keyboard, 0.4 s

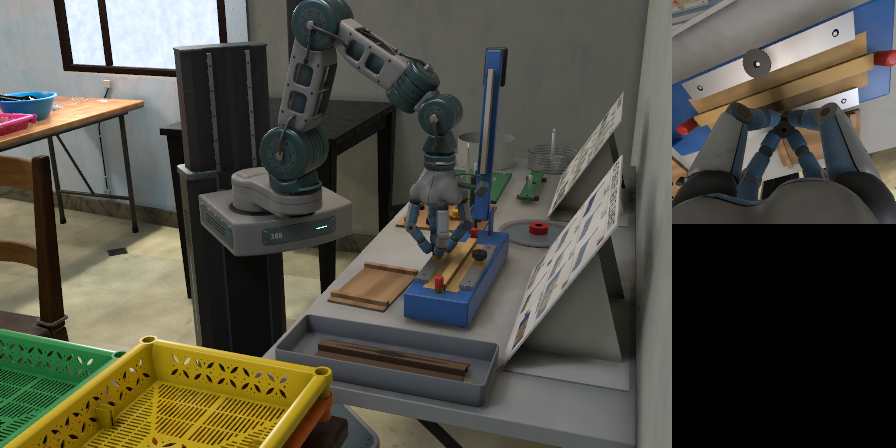R 188 520 1337, 0 100 0, -100 0 -3, 20, tips 0 -20 156, 20 0 156, 0 19 157, -19 0 156. Base. Camera 613, -1 33 94, 100 2 0

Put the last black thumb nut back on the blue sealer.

> q4 thumb 0 -24 12 index 36 0 23 middle -2 37 24 ring -34 0 22
